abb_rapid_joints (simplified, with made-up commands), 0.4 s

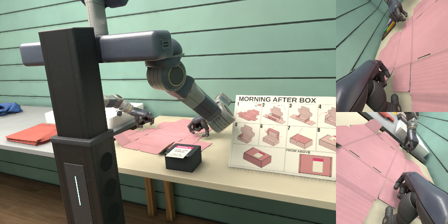R joints 26 51 -54 49 82 -72 -76, 582 -114 14, 2 12 -99, 19 97 12, 28, tips 16 17 107, 16 76 107, 6 44 74, -10 40 66, -21 39 60. L joints 31 59 -54 27 100 -65 -104, 662 241 17, 28 -16 -95, -29 93 -24, 28, tips 16 -17 106, 16 -77 107, 6 -44 74, -10 -40 66, -21 -39 60. Torso joints 569. Base. Camera -767 -640 532, 86 44 -25, 43 -90 -8
T_ROB_R: MoveAbsJ [26.1,51.3,-54.0,48.6,82.0,-71.9,-76.4], v10, fine, tool0;
T_ROB_R: g_MoveTo 28.3;
T_ROB_R: Set_thumb [16.2,16.8,106.6];
T_ROB_R: Set_index [16.5,76.5,107.1];
T_ROB_R: Set_middle [5.9,43.8,74.0];
T_ROB_R: Set_ring [-9.8,39.9,66.1];
T_ROB_R: Set_little [-21.4,39.1,59.6];
T_ROB_L: MoveAbsJ [31.0,59.1,-54.2,27.2,100.0,-65.0,-103.6], v10, fine, tool0;
T_ROB_L: g_MoveTo 27.9;
T_ROB_L: Set_thumb [15.9,-17.2,106.5];
T_ROB_L: Set_index [16.5,-76.5,107.1];
T_ROB_L: Set_middle [6.0,-43.5,74.2];
T_ROB_L: Set_ring [-9.7,-40.3,66.3];
T_ROB_L: Set_little [-21.3,-39.5,59.5];
Set_torso [569.2];
Set_base [0.0,0.0,0.0];

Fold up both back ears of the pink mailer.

T_ROB_R: MoveAbsJ [23.4,50.8,-53.2,44.4,82.3,-69.7,-79.0], v50, fine, tool0;
T_ROB_R: g_MoveTo 28.1;
T_ROB_R: Set_thumb [16.1,16.7,106.5];
T_ROB_R: Set_index [16.5,76.6,107.2];
T_ROB_R: Set_middle [5.9,43.7,73.3];
T_ROB_R: Set_ring [-9.9,39.9,66.2];
T_ROB_R: Set_little [-20.9,39.0,59.0];
T_ROB_L: MoveAbsJ [28.9,57.9,-52.9,24.2,100.4,-63.6,-106.8], v50, fine, tool0;
T_ROB_L: Set_thumb [16.4,-17.3,106.7];
T_ROB_L: Set_index [16.5,-76.7,107.1];
T_ROB_L: Set_middle [6.2,-43.5,73.9];
T_ROB_L: Set_little [-21.1,-39.5,59.7];
